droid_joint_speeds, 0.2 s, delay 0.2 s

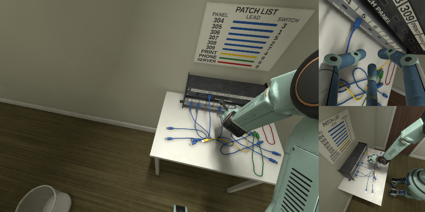R joints -1 29 126 31 -33 50, 538 -62 150, 70 -27 -67, -3 -94 35, 26, tips 0 -21 146, 18 11 146, -18 11 147. Torso joints 266. Base. Camera 47 226 758, 61 13 -78, 21 -98 0

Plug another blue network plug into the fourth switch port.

[0.28, 0.25, -0.11, 0.23, -0.04, 0.08, 0.82, 0.000, 0.000, 0.000, 0.000, 0.000, 0.000, 0.000, 0.000, 0.000, 0.000, 0.000, 0.000, 0.00]
